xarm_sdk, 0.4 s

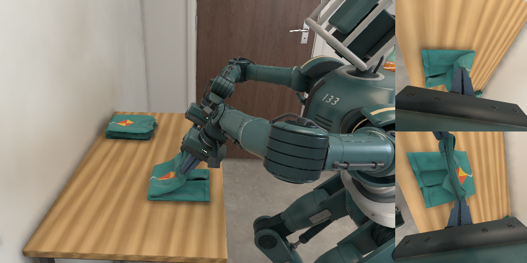R 488 -67 872, 49 19 -85, 87 -1 49, 4. L 485 78 872, 49 -19 -85, 86 -1 50, 2. Base. Camera 434 819 1373, 2 -89 -46, -100 -3 1
right.set_servo_cartesian([487.9, -67.1, 872.4, 149.9, -9.7, 95.0])
right.set_gripper_position(28)
left.set_servo_cartesian([485.3, 78.0, 872.0, 149.4, 9.2, 84.0])
left.set_gripper_position(16)
base.move(0.0, 0.0, 0.0)

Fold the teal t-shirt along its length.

right.set_servo_cartesian([467.7, -70.1, 843.6, 139.4, -8.3, 96.7])
right.set_gripper_position(44)
left.set_servo_cartesian([464.1, 76.3, 844.1, 138.8, 8.4, 82.3])
left.set_gripper_position(0)
base.move(0.2, 0.0, 0.0)
